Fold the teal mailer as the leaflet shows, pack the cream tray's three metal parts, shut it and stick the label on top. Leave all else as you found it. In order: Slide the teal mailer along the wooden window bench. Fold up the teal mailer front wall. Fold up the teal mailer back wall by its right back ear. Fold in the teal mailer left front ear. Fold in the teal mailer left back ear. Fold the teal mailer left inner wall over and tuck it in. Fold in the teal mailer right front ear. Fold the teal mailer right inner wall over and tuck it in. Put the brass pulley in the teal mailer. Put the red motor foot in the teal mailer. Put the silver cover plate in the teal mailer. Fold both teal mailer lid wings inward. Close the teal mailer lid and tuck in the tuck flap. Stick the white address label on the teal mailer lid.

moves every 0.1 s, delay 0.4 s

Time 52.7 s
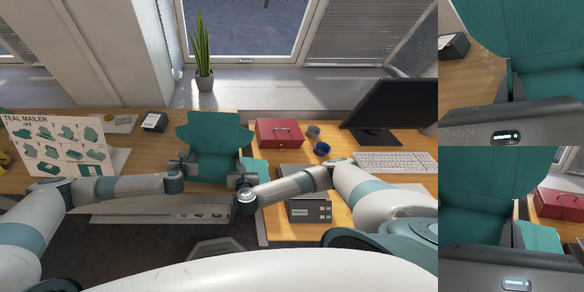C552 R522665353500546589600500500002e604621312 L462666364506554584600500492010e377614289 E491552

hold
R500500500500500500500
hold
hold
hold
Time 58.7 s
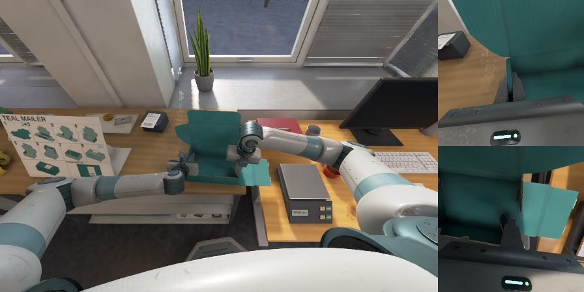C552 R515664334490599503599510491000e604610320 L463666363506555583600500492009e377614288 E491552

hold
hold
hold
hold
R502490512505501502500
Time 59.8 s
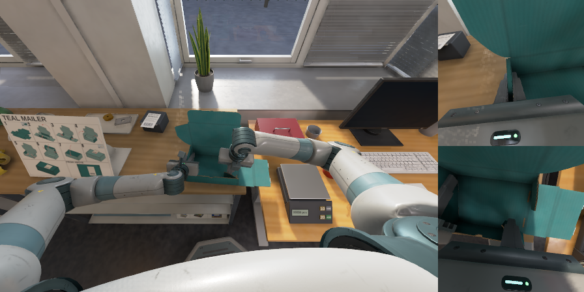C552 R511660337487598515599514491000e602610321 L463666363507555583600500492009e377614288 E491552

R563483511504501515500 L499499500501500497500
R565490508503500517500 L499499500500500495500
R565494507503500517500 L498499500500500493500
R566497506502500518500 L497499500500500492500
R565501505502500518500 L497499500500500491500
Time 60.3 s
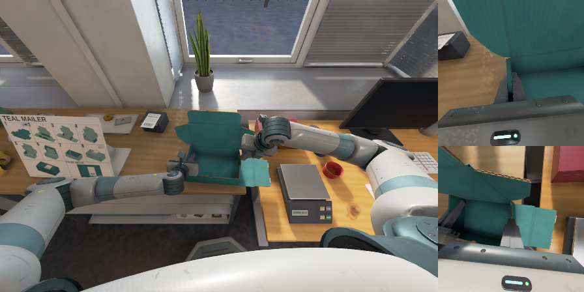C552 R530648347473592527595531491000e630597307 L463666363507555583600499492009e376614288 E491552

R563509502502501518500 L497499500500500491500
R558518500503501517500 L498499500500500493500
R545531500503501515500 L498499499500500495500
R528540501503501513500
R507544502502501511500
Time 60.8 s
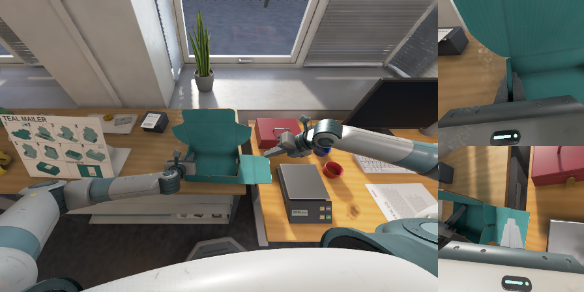C552 R556648349451582528584553493000e655575279 L462666363513555583599489492009e372614284 E491552

R490540501502501510500
R477528501501501507500e491530510
R470514501501500505500e491523513
R469495502e493513513
R472480501
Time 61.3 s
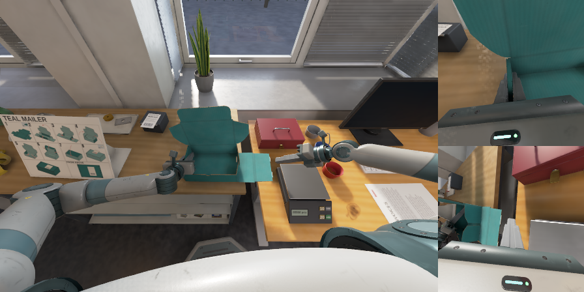C552 R566663349436570531572569493000e657573272 L461666363515554582599485492009e371614283 E491552

R474467501500500502500
R475460501500500504524
R474462501501500506500 L500499499501500500500
R473469501501500506540 L501499499501500502500
R470479501501500504526 L501499499501500505500
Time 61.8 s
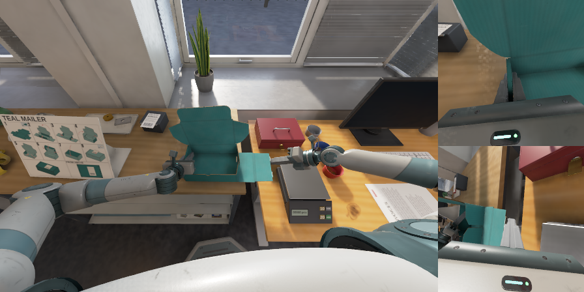C552 R556662350433567532569572494000e655578276 L461666363515554583599485492009e371614283 E491552

R467487502500500503521 L502499499501500507500e509500510
R462494502 L503499499501500509500
R460497503500500501507 L503499499502500510500
R457499503 L502500499501500508500
R456501503501500499497 L501500499501500507500
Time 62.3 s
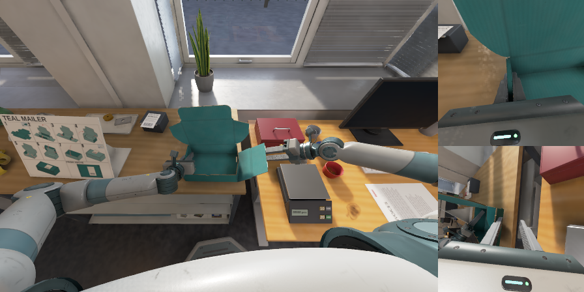C552 R545650351429562532564576494066e654579279 L461666363513555583599489492009e372614284 E491552

R459503502502502494500
R463504501504505489497
R470505501506508483500
R476506502508508480500
R481507502508508478500
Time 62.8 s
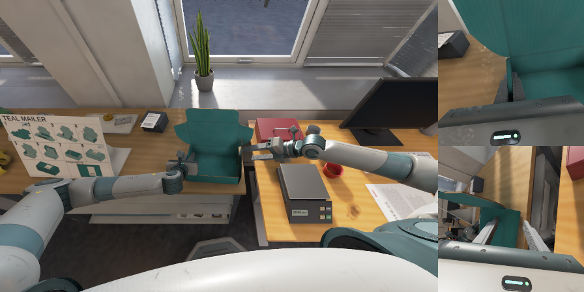C552 R528651353429563532565576494069e646592286 L462666363508555583600499491009e376614288 E491552

R486508502508508476495e453536531
R490510501508507476500e451532532
R493510500509506475496
R496512499509505475500
R498513499509504475494
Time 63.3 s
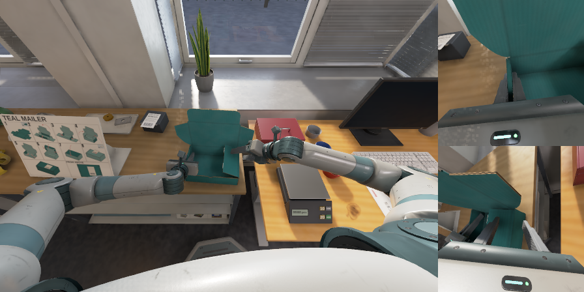C552 R519654353452575545582557493060e631609295 L462666363507555583600501491009e376614288 E491552

R500514499509504475500
R501516498509503475490
R502519498509502475493e456517515
R502522498509501477497e462514511
R505523504511501482496
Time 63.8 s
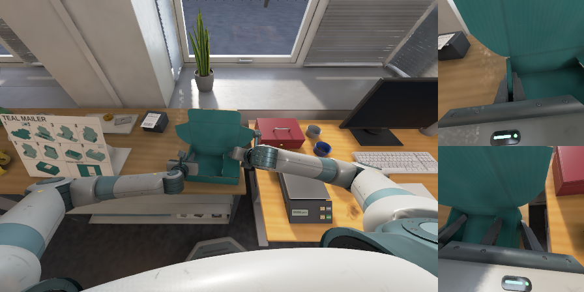C552 R517658354482580558596528492051e612620305 L462666363507555583600500492009e377614288 E491552

R507521507513500489490
R508517507511500495491
R507510503507499498490
R507505501503500499489
R508505501501500499490
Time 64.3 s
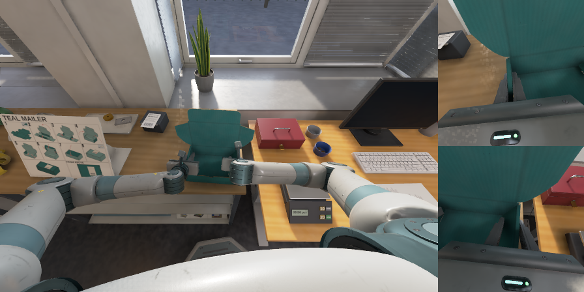C552 R519665355506571570600501490034e599626309 L462666363506556583600500492009e377614288 E491552

R508505501500501499490
R508505501499501498490
R507505501499501497490
R507505500499501497490
R506505500499501497490
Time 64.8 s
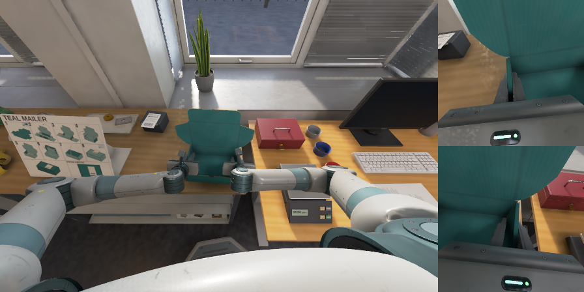C552 R520667356504567575600502492025e602627307 L463666364506556583600500492009e377614289 E491552

hold
hold
hold
R505505500499501497490
hold
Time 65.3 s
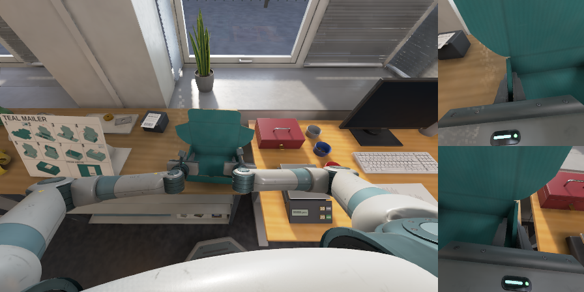C552 R521667356504567575600503492021e603626306 L463666364506556583600500492009e377614289 E491552

hold
hold
hold
hold
R504503500
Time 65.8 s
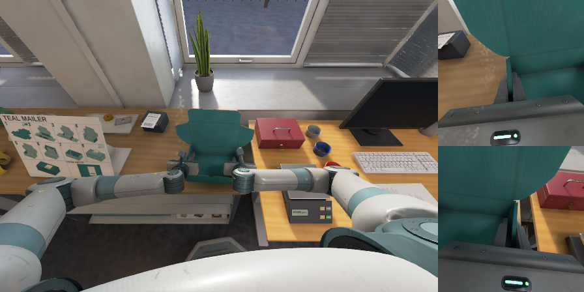C552 R521667356504566575600502492019e603626306 L463666364506556583600500492009e377614289 E491552

R503501500
R503499500
R503498500
R502498500499501498490
R502498500
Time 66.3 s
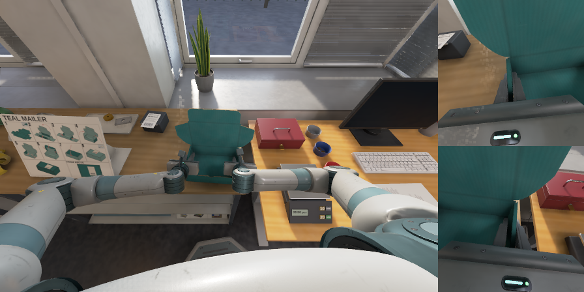C552 R521666356505566575600502492018e603626306 L463666364506556583600500492009e377614288 E491552

R501499500500501499493
R500499500500500499495
R500499500500501500495
R500499500500501500495
hold
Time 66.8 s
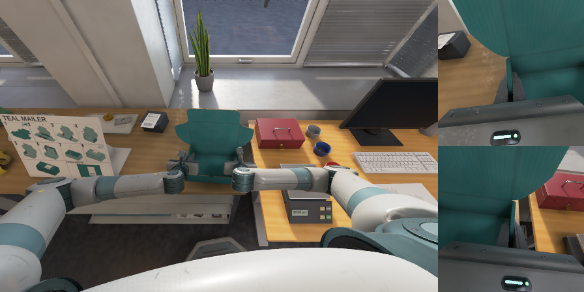C552 R522666356506567574600500492009e602626307 L462666363506555583600500492009e377614288 E491552

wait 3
R500499501501501500510
R500497502504501500506
R501494505511501499500e498502499
R502492507516501498492e498504497
R502495506515501498500e498504497
R501501504
R500504503
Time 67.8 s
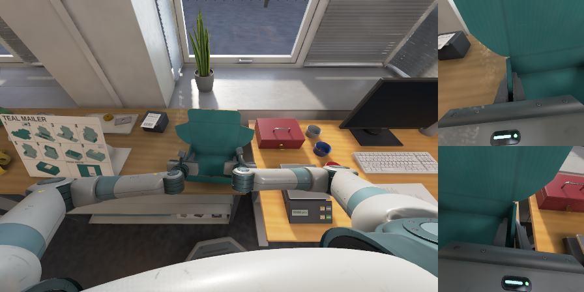C552 R522665356506565576600500492016e602627306 L463666363507555583600500492009e377614288 E491552

R500506501502501500497
R501508500501501500505
R501511500
R501514500
R501514500
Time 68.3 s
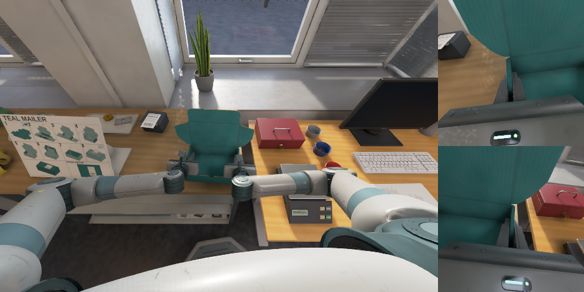C552 R522664358507554584600500492009e602627305 L462666364506556583600500492009e377614288 E491552

R501513500
hold
R501509501
hold
hold
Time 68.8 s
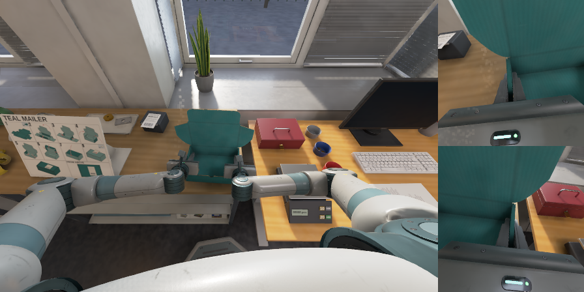C552 R522666359506555583600500492010e602628305 L462666364506556583600500493009e377614289 E491552

R500504500502501500512 L501498499501501500513
R500500499500500500500 L501498500
R500497499 L501498500500500500500
R500495500 L500496499499500500500
R500492498500501500500 L500484494494500500500e497486510
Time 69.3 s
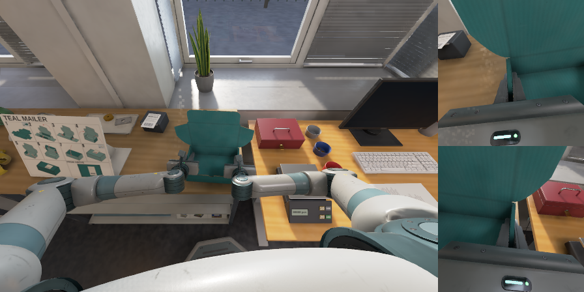C552 R522667359506556583600500492012e602628305 L462666364506556583600500493009e377614289 E491552

R500488495497501500500 L499471487488500501500e495474518
R500482492494500500500 L499457481482500501500e494462525
R500479490492500500500 L497451476478500502503e494456528
R499477489490500501500 L490449473477499501500e491453524
R499475489489500501500 L480451471478498501504e484454515
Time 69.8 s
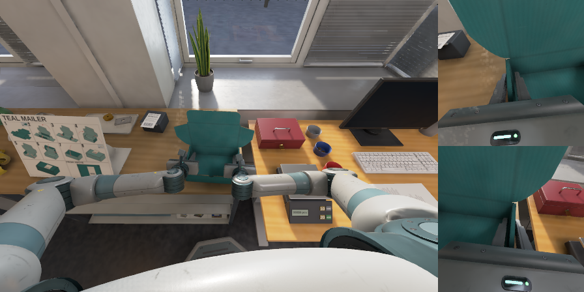C552 R522666358506557582600500492022e602627305 L462664363506559581600500492022e376611291 E491552

R499474489489500501500 L464458471482495499500e473459498
R499474488489500501500 L451465472487493498505e462464482
R499474488489500500500 L441472474490491498500e455467470
R499474488489499501500e493485518 L437474475491490498505
R501476488488499501500e498470528 L436475475491489498500
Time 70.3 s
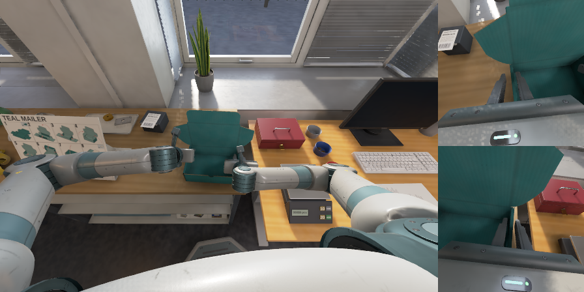C552 R521657354506567574600500492022e601624309 L458645353504579561600499494029e370593298 E491552

R504479488488500501500e504461532 L436475475492489497505
R508483488488500501500e510460527 L437475475492490497500
R511488487489500502500e517463518 L437475476492490498504
R514492487489499503500e523465511 L437475475492490498500
R516494486489499504500e527465506 L438475475492490498505
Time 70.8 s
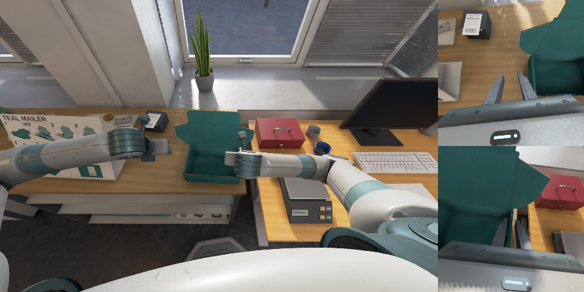C552 R522647350504578562600501493022e600616318 L435634343500587550600496507044e352580283 E491552

R517495487488499504500e529465503 L437475476492490498500
R516495487488499504500e529465501 L437475476492490497505
R516495487488499504500e529471496 L437475476493489497500
R516495486489499504500e528477492 L437475475493489497505
R517496486489499504500 L437474475493490498500
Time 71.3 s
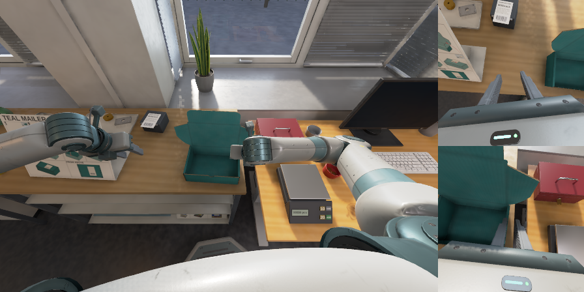C552 R526643345501587550600503493022e608602323 L409624334497592540597494521053e338567260 E491552

R517496486489499504500 L438474475492490498505
R517496487489499503500 L438475476492490498500
R516495487489499503500 L438475476492490498504
R516496487489499503500 L437475476492490498500
R516495487489499504500 L437475475492490498505
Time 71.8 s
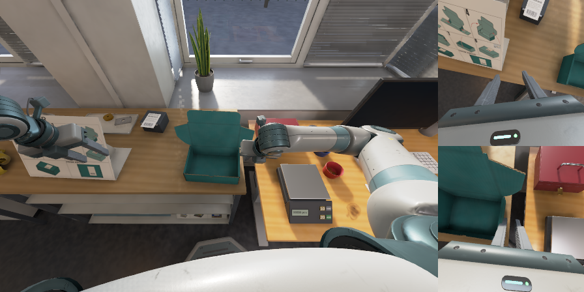C552 R533641340495593535600507494022e620592320 L383614324496595530593493536068e332557237 E491552

R517496487489499504500 L437475475492489498500
R517495487489500504500 L437475475492489498505
R517496487489499504500 L438475476492490498500
R516495487489499504500 L437475476492490498505
R517496487489499503500 L437475476493490498500
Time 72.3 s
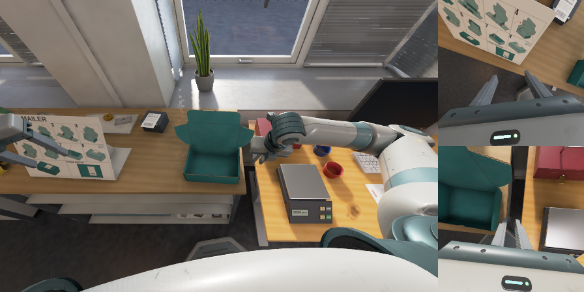C552 R539640335491597520599511494022e630587314 L357604315497598518587494549077e331552223 E491552

R517496487489499503500 L438475475493490498503
R516496487489499503500 L443477477493491498500
R514496488490499503500 L451480480494492499500
R510497491 L467486486495494500500
hold
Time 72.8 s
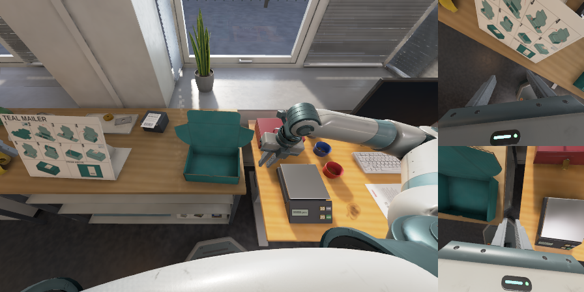C552 R545638330486599505599515493022e638581307 L331595306499600507579496562090e331551219 E491552

R503499498
hold
hold
hold
hold
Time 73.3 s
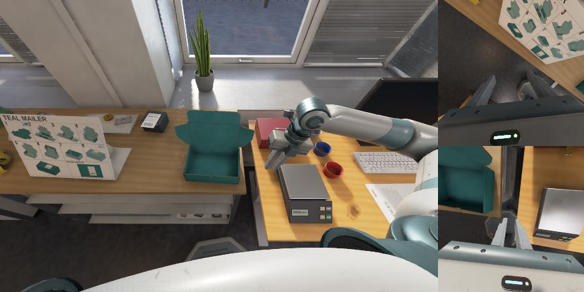C552 R550637326483598495598517492022e642579303 L315589300501600500573499569090e331551221 E491552

hold
hold
R502500499
hold
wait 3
B500502498
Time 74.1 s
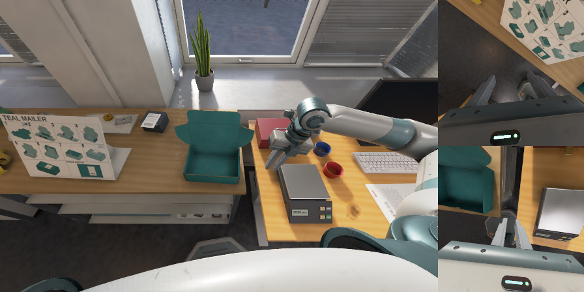C552 R550637327483598494598517492022e642579303 L315589300500600500573500569090e331551221 E491552

B499508492
B497516483
B496525474
R498498498500500500500 B495534467
B495542459
B494548452
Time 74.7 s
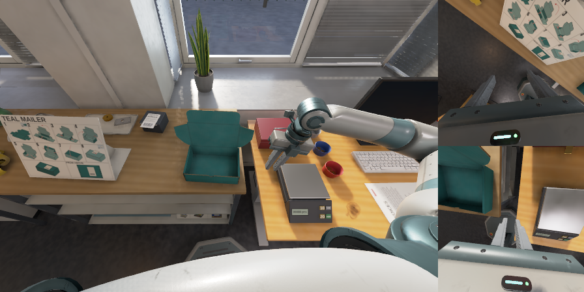C552 R550637326482598494598517492022e641579301 L315588299500600500573500569090e329551222 E491552

B494554445
B493559440
B493563436
B493566433
B493568430
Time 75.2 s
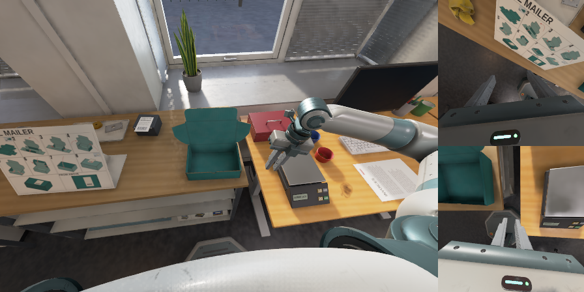C552 R550637327482598494598517492022e641579299 L315588300500600500573500569090e328551224 E491552

B493569429
R500500500 B493569430
B493568432
B493565434
B493561438
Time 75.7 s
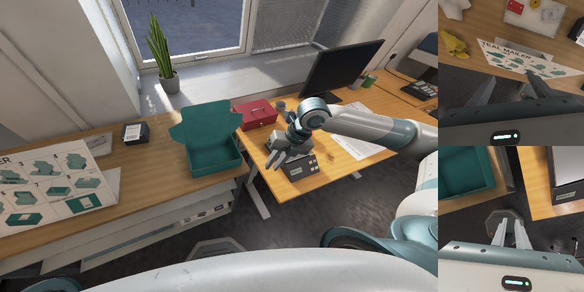C552 R550637327482598494598517492022e641579299 L315589300500600500573500569090e328551225 E491552

B494556443
B494551448
B494544454
B495537462
B496529470
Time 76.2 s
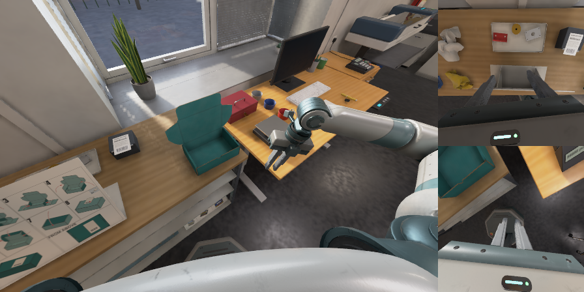C552 R550637327482598494598517492022e641579300 L315589300500600500573500569090e329551225 E491552

B497521479
B498512487
hold
hold
hold
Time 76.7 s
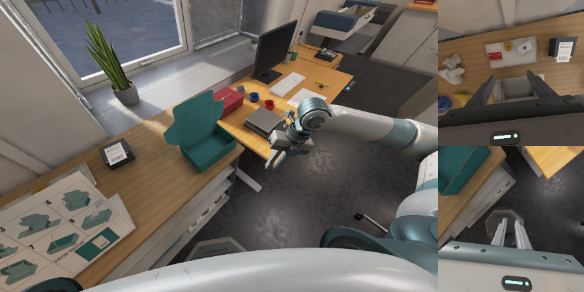C552 R550637327483598494598517492022e643579302 L316589300500600500573500569090e331551223 E491552

hold
hold
hold
hold
hold
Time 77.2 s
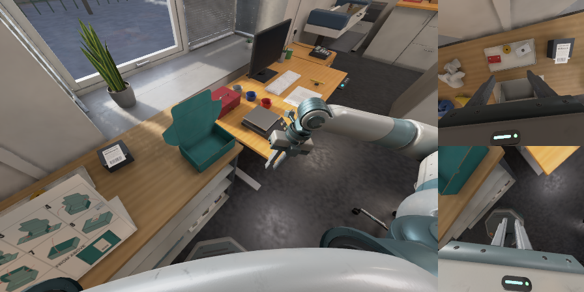C552 R550637327482598494598517492022e642579303 L315588300500600500573500569090e331551221 E491552

hold
R501498499 L501497499
R501493499e499494501 L501493499e500494502
R501485499e499486501 L501484499e500486502
R501475499e499478501 L501475499e500479503
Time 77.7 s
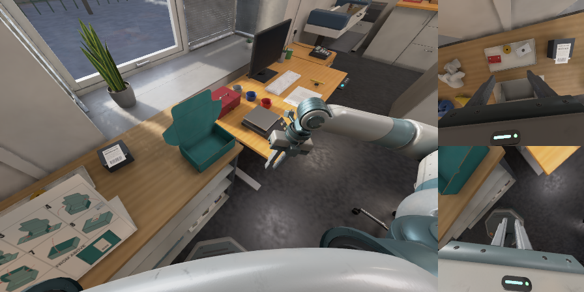C552 R550637327482598494598517492022e642579303 L315589300500600500573500569090e331551221 E491552

R501468499e499473502 L502467499e500475504
R501469499e499472501 L502468499e500474504
R501469499e499471501 L501468499e500472503
R501471499e499471501 L501469499e500471502
R501474499e499473500 L501472499e500471501
